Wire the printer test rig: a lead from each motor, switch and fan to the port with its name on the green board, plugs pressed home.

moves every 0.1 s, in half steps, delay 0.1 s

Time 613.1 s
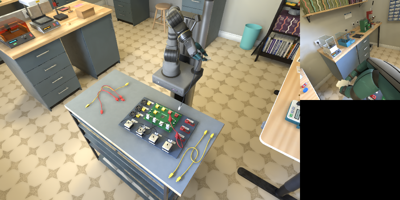C547 R557622422580559493474523406006t513525604i513550605m506538552e531619524

R494500499
hold
hold
hold
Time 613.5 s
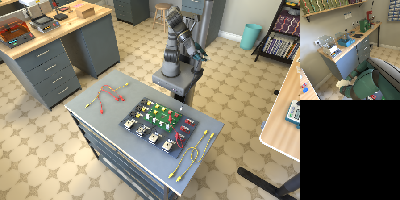C547 R556622422580559493474524406006t513525604i513550605m506538552e531619524

hold
hold
hold
hold
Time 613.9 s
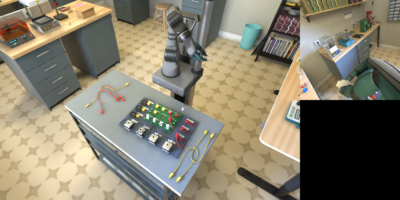C547 R556622422580559493474523406006t513525604i513550605m506538552e531619524

hold
hold
hold
hold
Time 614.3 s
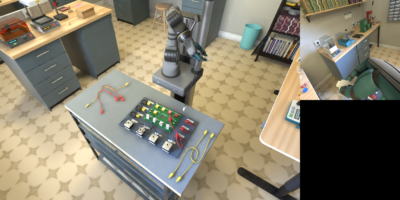C547 R556622422580559493474523406006t513525604i513550605m506538552e531619524

hold
hold
hold
hold
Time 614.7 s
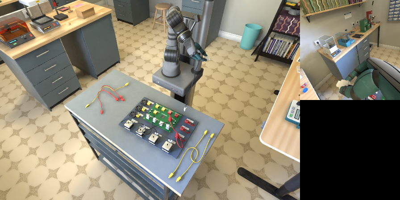C547 R556622422580559493474523406006t513525604i513550605m506538552e531619524

hold
hold
hold
hold
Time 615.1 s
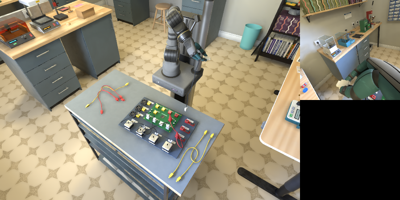C547 R556622422580559493474523406006t513525604i513550605m506538552e531619524

hold
hold
hold
hold
